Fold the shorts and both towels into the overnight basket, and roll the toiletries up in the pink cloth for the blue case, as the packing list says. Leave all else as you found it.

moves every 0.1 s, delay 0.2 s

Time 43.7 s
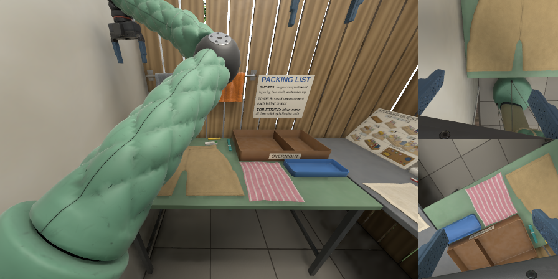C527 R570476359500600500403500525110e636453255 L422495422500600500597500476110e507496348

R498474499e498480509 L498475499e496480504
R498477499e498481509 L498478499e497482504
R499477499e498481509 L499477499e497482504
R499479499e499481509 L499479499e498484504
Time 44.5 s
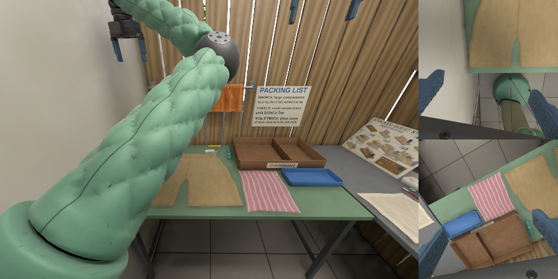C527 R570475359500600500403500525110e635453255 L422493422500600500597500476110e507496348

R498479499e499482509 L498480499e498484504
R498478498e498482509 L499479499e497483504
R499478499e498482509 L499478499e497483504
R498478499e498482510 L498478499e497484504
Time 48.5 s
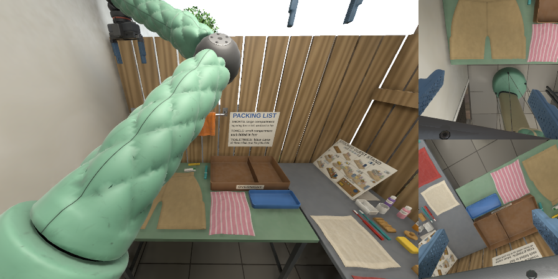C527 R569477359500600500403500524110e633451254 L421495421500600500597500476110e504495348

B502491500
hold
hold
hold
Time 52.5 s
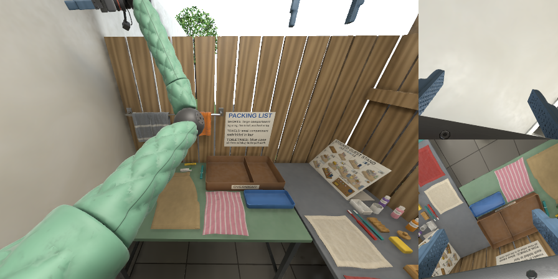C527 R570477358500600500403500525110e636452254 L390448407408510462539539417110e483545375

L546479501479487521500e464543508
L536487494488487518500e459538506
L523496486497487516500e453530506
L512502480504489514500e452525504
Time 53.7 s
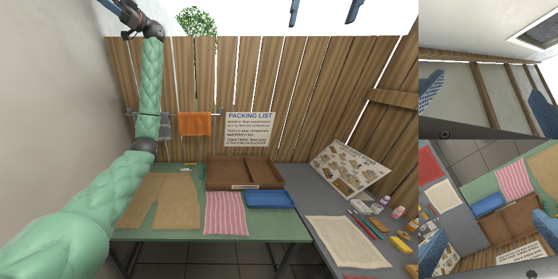C527 R569477358500600500403500525110e636452253 L416445392447458426545560434110e432579379

L506521482512497517500e454506489
L511523485510496517500e455506487
L521526489508495518500e459506486
L543530494504491518500e462504486
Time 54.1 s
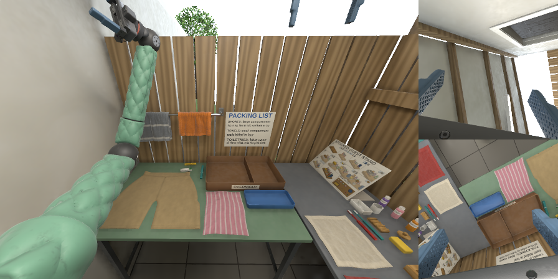C527 R569477358500600500403500525110e637451253 L418454385461460417530580448110e411583374

L574535502498485514500e474505489
L597537511494479507500e494503497
L608537514494476502500e508501503
L607538512496475498500e516502506
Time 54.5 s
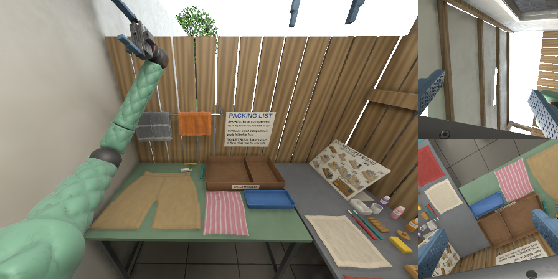C527 R570477359500600500403500524110e638452254 L441468385484455412519586452110e395585368

L602540509499474496500e519502507
L599544506502474496500e521503507
L596549502506475496500e522499508
L593553498510476497500e524497509
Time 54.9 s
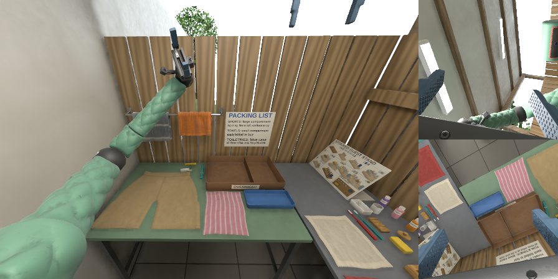C527 R570477359500600500403500525110e636452253 L484486391513450414538583458110e398586369

L593557494514478497500e526496509
L594562488519480498500e529490511
L594564481524483499500e531483512
L589564474529487500500e533474513
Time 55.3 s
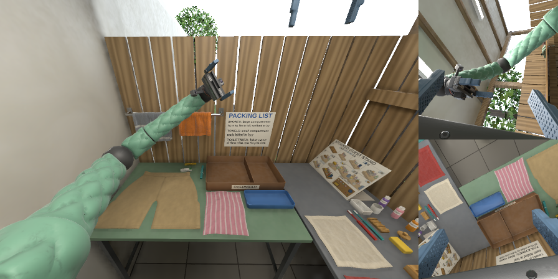C527 R569477358500600500403500525110e637452254 L522510391538462416551585485110e406585372

L577560471531492501500e535468513
L564556471531496502500e533466511
L554553473531499502500e531464509
L544551479530501501500e532464508
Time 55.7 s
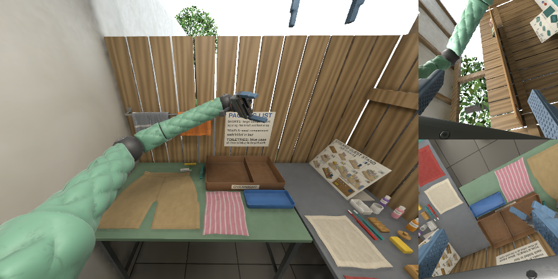C527 R569477358500600500403500525110e636452253 L556538381551497414550582527110e416576376

L536551484530503501500e531465506
L528549489529504501500e528468504
L522549493529505501500e525467502
L516548497528507502500e525469501
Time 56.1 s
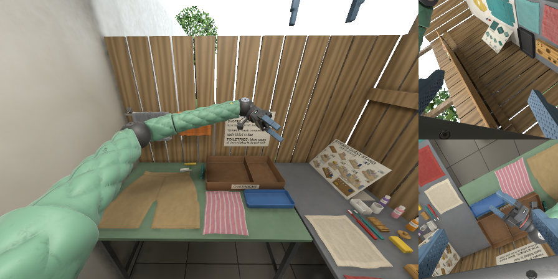C527 R569477358500600500403500525110e636452254 L574561373548533419551565557110e426561380

L510544502527508502500e524471500
L506540505526509502500e523471499
L501539509524510503500e521475498
L498534511523511503500e523477498
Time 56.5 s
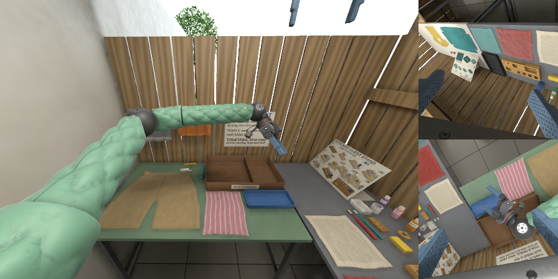C527 R569477358500600500403500525110e636451253 L580581373539564434557540572110e434546380

L495531514522511503500e520477497
L493528516520511503500e520480497
L491524517519510504500e518480496
L490521518518510504500e517482496
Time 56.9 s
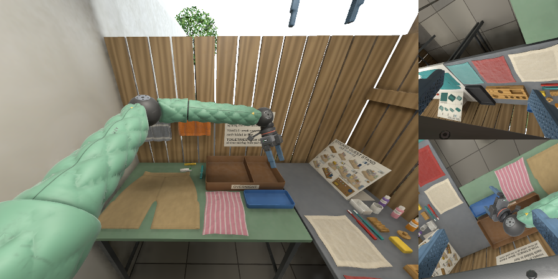C527 R569477358500600500403500525110e636452254 L580597379527584453567519572110e441535379

L489517518517511504500e516483496
L488514518515510504500e515485496
L488511518514510504500e515487496
L488509517512509505500e514492497
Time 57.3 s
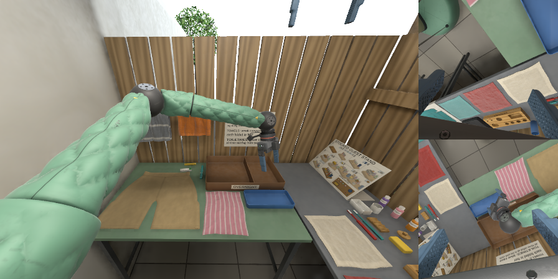C527 R569477358500600500403500525110e636452254 L576606387516595472577506563110e446525376

L489507516510508504500e513492497
L489506515510507504500e512492497
L490503513509506504500e511493497
L491502512507506503500e510496498
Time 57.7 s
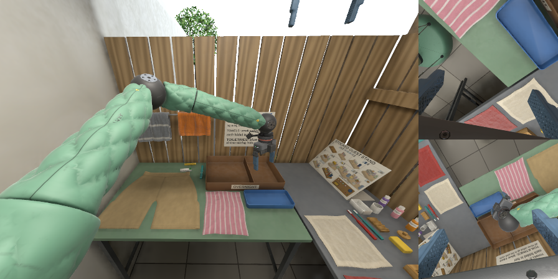C527 R569477358500600500403500525110e635452254 L572610395507599487585501553110e449517374

L492501510506505502500
L492501508505504502500
L494500506504503502500
L495499505503502502500
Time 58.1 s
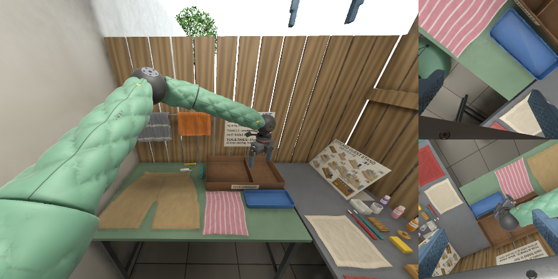C527 R569477358500600500403500525110e635452254 L568612400502600497589500546110e451512373

L497499502
hold
hold
hold
hold
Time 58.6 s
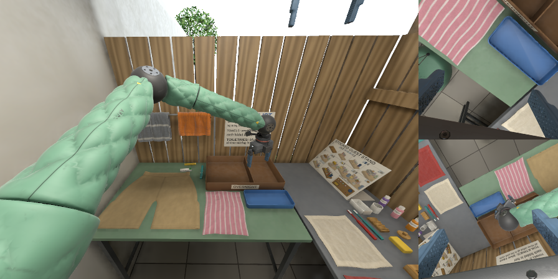C527 R569477358500600500403500525110e635452254 L567612402500600500590500544110e452511372

hold
L498497498
hold
L498497498
L498498499e506504501
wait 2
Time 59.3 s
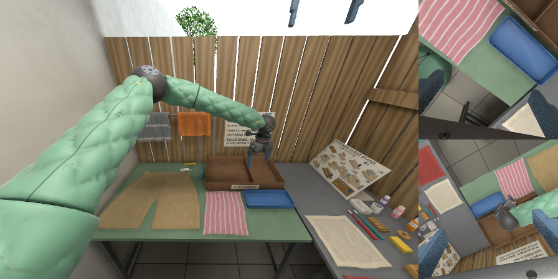C527 R569477358500600500403500525110e635452254 L567612401500600500590500544110e452511372

B501500501
B504500506
B507500512
B511499518
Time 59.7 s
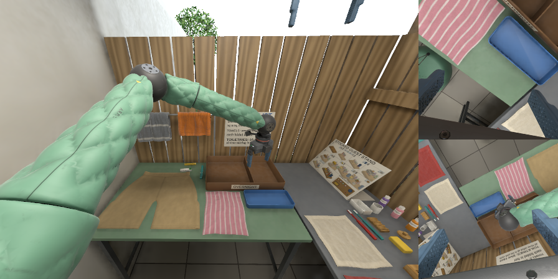C527 R569477358500600500403500525110e635452254 L567612402500600500590500544110e452510372

B514499523
B517500529
B520501534
B523500538
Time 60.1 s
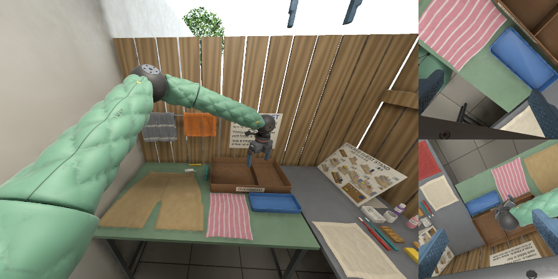C527 R569477359500600500403500525110e635452255 L567612403500600500590500544110e452510373

B526500542
B527500546
B529501548
B529500548
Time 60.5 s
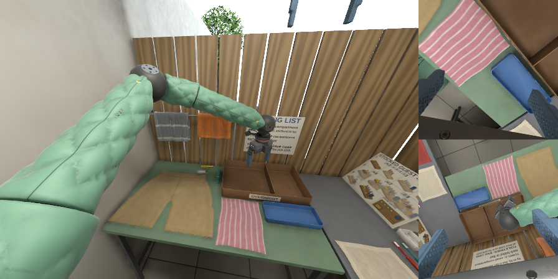C527 R569477359500600500403500525110e635451254 L567612402500600500590500544110e452510372

B530500549
B530501550
B529501549
B528500547
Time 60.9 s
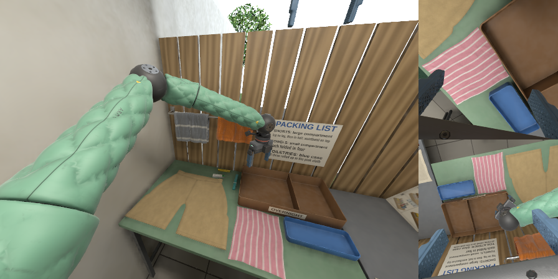C527 R569477359500600500403500525110e635451254 L567612402500600500590500544110e452510371

B527500546
B526501543
B523500538
B521500534
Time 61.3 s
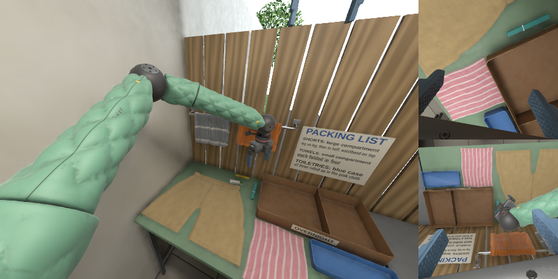C527 R569477358500600500403500524110e635451253 L567612401500600500590500544110e452510371

B517500530
B514500524
B511500518
B507500511
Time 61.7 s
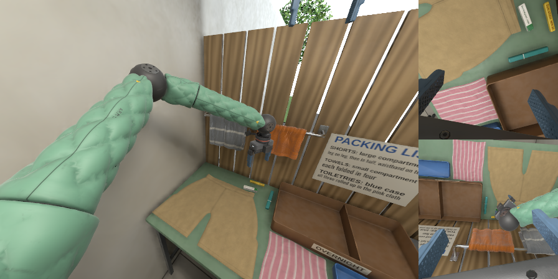C528 R569477358500600500403500525110e636451252 L567612401500600500590500544110e452510371

B503500506
hold
hold
hold
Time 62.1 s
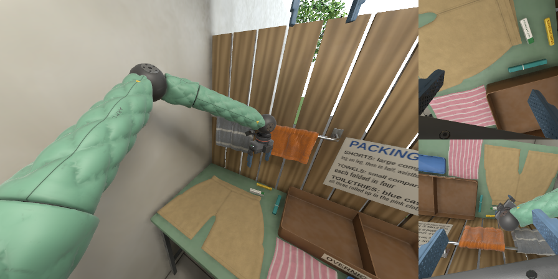C527 R569477358500600500403500525110e636451252 L567612401500600500590500544110e452510371

hold
hold
hold
hold
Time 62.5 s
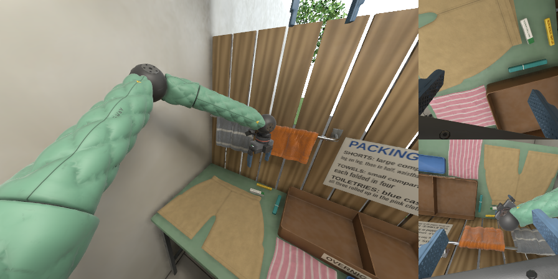C527 R569477358500600500403500525110e635452254 L567612402500600500590500544110e452510372

hold
hold
R501510491500503500500 L499504500500499500500
R504523485500506500496 L500511503500498500495
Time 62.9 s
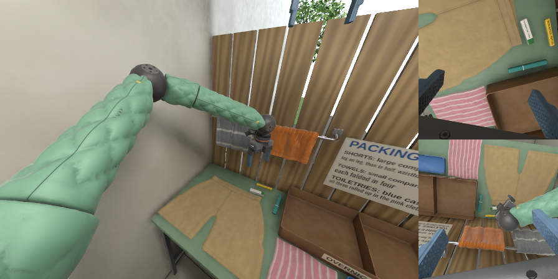C527 R569477358500600500403500525110e635451253 L567612402500600500590500544110e452510371

R506530482499507501500e524519502 L501515505500497500500
R506531481499508501494e525521504 L501515505500497500492
R505533481499509500500e522517500 L500516505500497500500
R503534480499509500497e521518500 L500517505500496500496
